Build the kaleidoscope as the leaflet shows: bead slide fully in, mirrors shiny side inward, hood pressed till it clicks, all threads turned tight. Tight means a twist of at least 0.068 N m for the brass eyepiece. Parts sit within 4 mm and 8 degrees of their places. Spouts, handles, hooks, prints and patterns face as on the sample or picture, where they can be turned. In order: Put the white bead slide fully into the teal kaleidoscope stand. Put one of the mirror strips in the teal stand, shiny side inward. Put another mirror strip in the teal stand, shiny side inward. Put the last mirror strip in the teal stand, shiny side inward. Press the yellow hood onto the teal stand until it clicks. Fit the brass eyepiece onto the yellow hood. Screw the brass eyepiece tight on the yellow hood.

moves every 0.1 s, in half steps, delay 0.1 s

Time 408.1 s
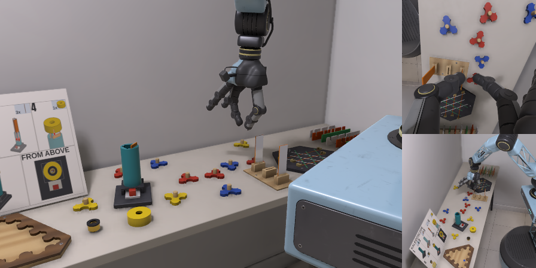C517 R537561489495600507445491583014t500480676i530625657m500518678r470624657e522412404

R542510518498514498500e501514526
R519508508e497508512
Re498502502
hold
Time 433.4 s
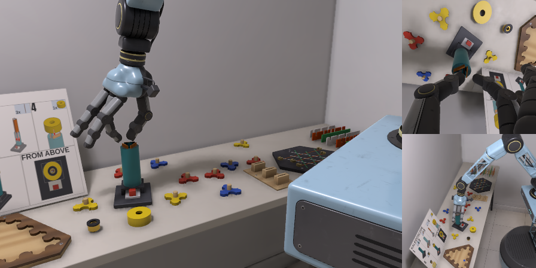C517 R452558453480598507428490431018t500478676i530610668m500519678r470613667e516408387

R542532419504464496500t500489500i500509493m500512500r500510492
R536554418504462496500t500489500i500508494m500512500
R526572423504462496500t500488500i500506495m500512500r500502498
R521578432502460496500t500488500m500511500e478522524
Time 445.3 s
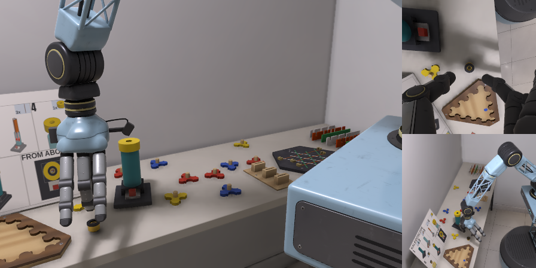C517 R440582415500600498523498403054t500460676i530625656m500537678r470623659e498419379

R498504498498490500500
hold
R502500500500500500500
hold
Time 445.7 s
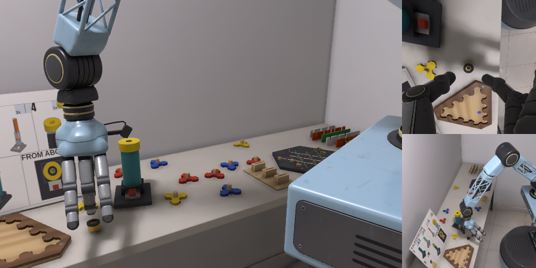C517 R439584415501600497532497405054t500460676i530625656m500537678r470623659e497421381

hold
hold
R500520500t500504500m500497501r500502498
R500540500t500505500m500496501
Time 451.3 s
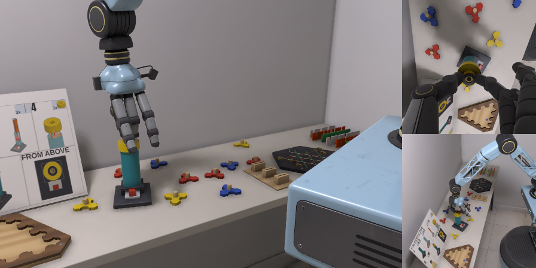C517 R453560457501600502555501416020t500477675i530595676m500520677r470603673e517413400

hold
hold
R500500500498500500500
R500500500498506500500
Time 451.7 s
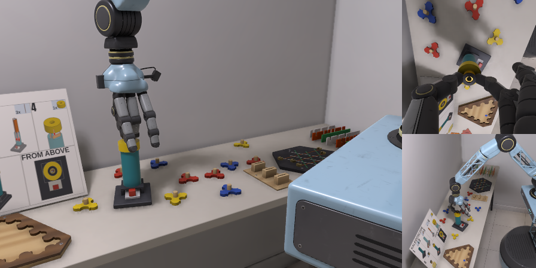C517 R453560457499600501555501416020t500477675i530595676m500521678r470603673e519413402

R500500500498542500500t500513496m500479492
R502500500500580500500t500509497i500499501m500484494r500504497
R502500500500600498500
R500500500500604498500e466506461
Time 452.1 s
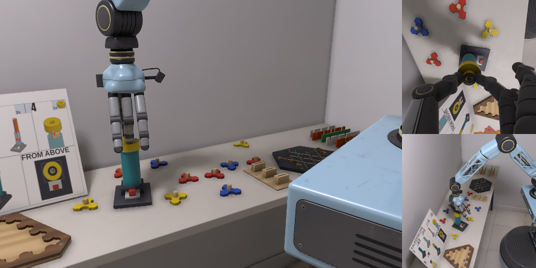C517 R453560457499600500510500400020t500477675i530594677m500521678r470602674e516413398

R500500500500602500500
R502500498500602500500
R502500500498604498500e466508465
R500500500498604498500
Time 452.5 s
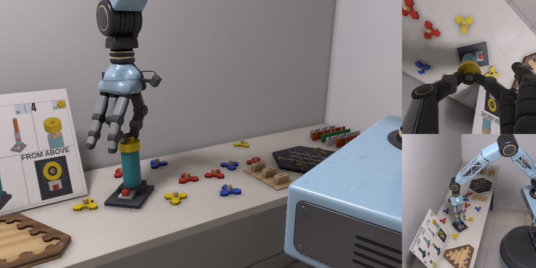C517 R454560457499600500446500416021t500476676i530594677m500521678r470601674e511414392

R498500500500600498500
R500500500500598500500
R500500500500598500500e468512465
R502500500500598500500
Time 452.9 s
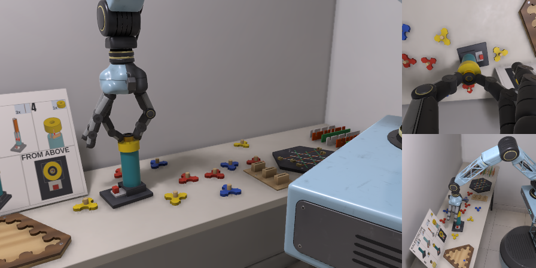C517 R453560458499600500402499483021t500476676i530594677m500521678r470601674e503416383

R500500498500598500500
R500500502500598500500e468518465
R500500502500598500500
R500500498500598500500
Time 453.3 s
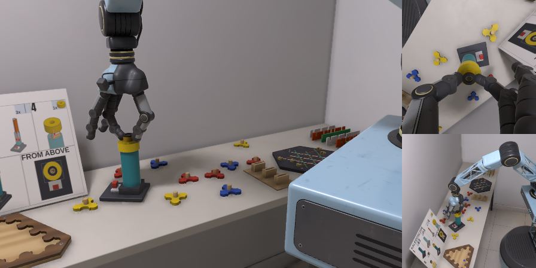C517 R453560458499600500410499544021t500476676i530594677m500521678r470601674e498419378

R500500500500598500500e466524465
R500500500500598500500
R498500500500598500500
R502500500500598500500e469530467
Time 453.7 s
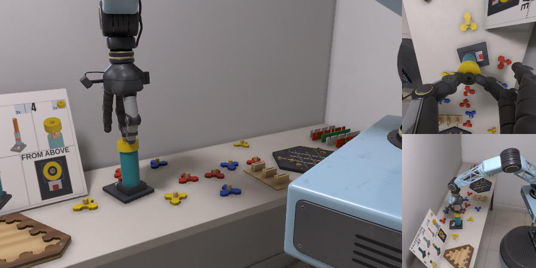C517 R453560457499600500470500595021t500476676i530594677m500520678r470601674e489425369

R502500502500598500500
R500500498500596500500
R500500500500594500500e469532469
R500500500500594500500
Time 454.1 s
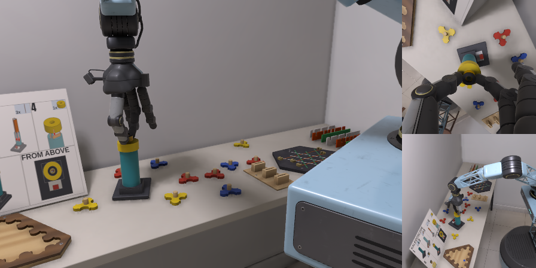C517 R453560457499600500531500595021t500476676i530594677m500520678r470601674e485429364

R498500500500594500500
R500500500500594500500e471536473
R502500502500594500500
R500500500500592500500
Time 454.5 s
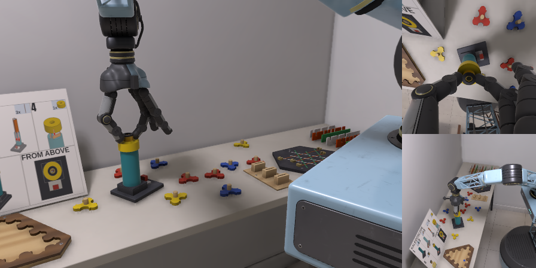C517 R453560457499600501589501546021t500476676i530594677m500520677r470601674e477439356

R500500500498590500500e476538478
R500500500498590498500t500506498m500493498r500504498
R500500500500590498500t500501500m500499500r500501500
R500500500500568500500t500499500m500501500
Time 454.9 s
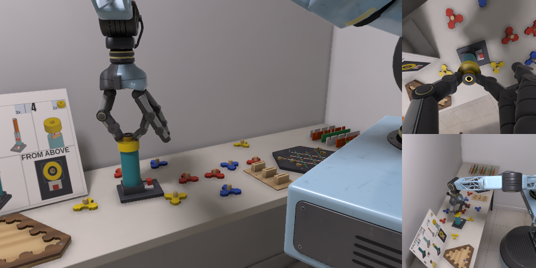C517 R453560457499600500599501489022t500476676i530594677m500521678r470602674e473444353

R502500500500502500500e498504498
R502500502500442500500t500499500e509482509
R500498502500414500500t500498500i500502499m500501500r500503498
R500498500500410500500t500495500i500506497m500505500r500506497
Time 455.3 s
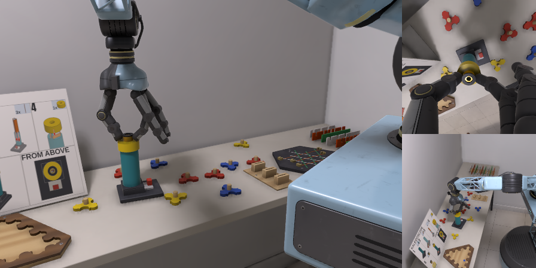C517 R453560457499600500600501506025t500474676i530594677m500522678r470600675e474443354

R500498500502408500500m500506500e524464520
R502498500502408502500t500498500i500505497m500504500r500506496
R502496498500406502500i500514492m500501500r500512492e526466521
R502496500500406500500i500516490r500513491
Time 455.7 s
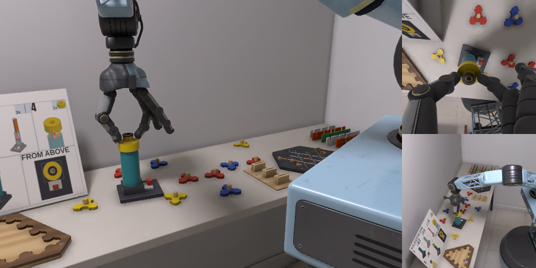C517 R454560457499600500574501567034t500470676i530603672m500528678r470608670e479435358

R500498500500408500500i500516489r500514489
R500498500500408500500i500513490r500510492
R502498502500408500500i500510493r500505496e529468527
R500498500500406500500i500506495r500505496
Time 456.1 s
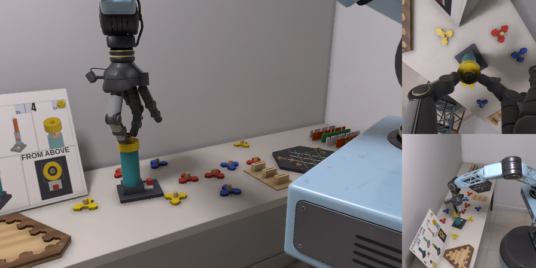C517 R454559458500600500514500599034t500470676i530622659m500527678r470621661e485429364

R500498498500406500500r500504496e529472527
R502498500500406502500i500501499
R500500500500404502500i500501499r500503497e529476531
R500500502500402500500r500503497
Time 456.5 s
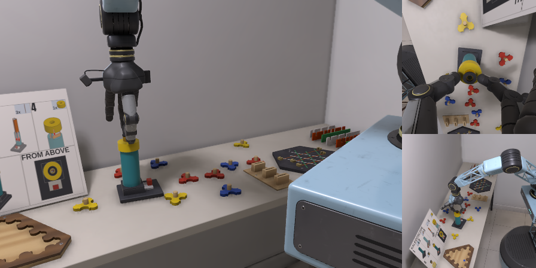C517 R453559457499600500447499585034t500470676i530624657m500527678r470621660e492423371

R500500500500402500500
R500498500500404500500
R502498500500404500500r500503497e529482531
R500500500500402502500
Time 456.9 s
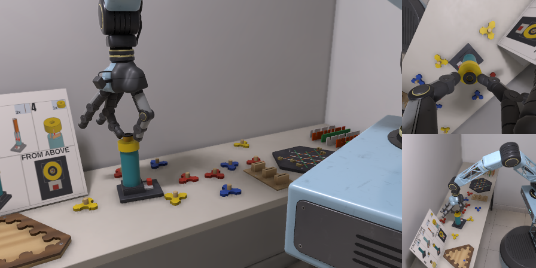C517 R453559457500600500404500529034t500470676i530624657m500527678r470620661e499418378

R500500500500402502500
R502500502500404500500r500503497e529486531
R500500500500404500500
R500500498500402500500r500503497
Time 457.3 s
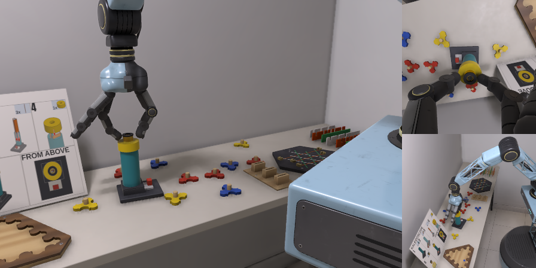C517 R453559457500600500409500458034t500470676i530624657m500527678r470618663e505415385

R502498500500400500500r500503497e529490531
R502498500500398502500r500503497
R498500500500398502500
R500500502500398500500r500505496e528494533
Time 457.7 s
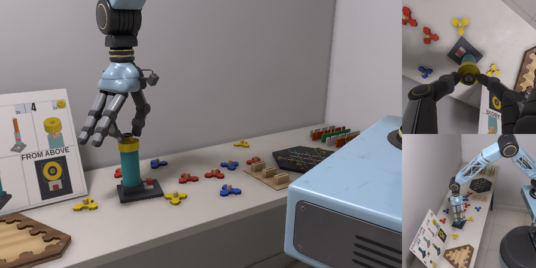C517 R454559457499600500462500407034t500470676i530624657m500527678r470616665e512413393

R500500500500398500500
R500500498500398500500r500506495
R502500502500398500500r500505496e527498531
R500498502500414500500r500505496
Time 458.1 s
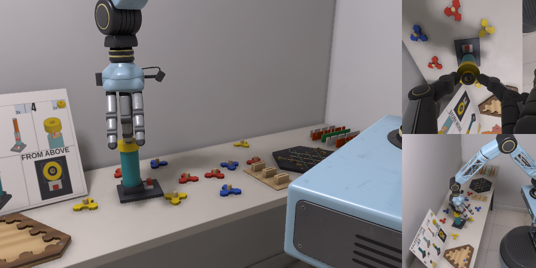C517 R454559458500600501536501407034t500470676i530624657m500527678r470621660e518412400

R498500498500452500500
hold
Rr500502498
hold
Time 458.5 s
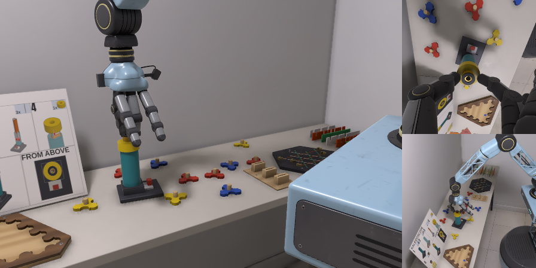C517 R454559457500600501555501417034t500470676i530624657m500527678r470623659e519412401

Rt500503500m500498500r500502498
R498498500t500506500m500495500
R498498500498512500500e509502511
R498500500498538500500t500506500m500495500
R502502502500560500500t500500499m500495500
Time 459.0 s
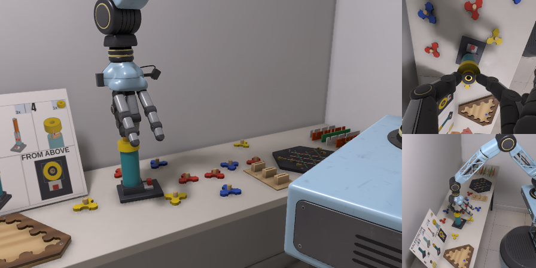C517 R453559457500600500549500413025t500474676i530624657m500523678r470622659e520413402

R500502498500576500500t500502499m500497499r500502498
R500502500500590500500t500506498i500497503m500492497r500500499
R502502502500598500500t500511497i500494505m500487495r500496503
R500500500500602500500t500512496i500493506m500485494r500493505
